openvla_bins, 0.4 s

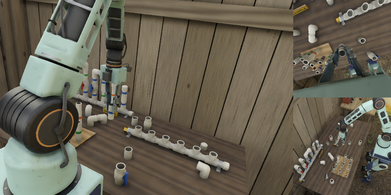R -156 41 838, -12 93 36, 86 28 -42, 26. Base. Camera 564, 12 -92 -37

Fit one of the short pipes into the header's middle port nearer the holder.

205 136 132 127 132 128 25 128 128 128
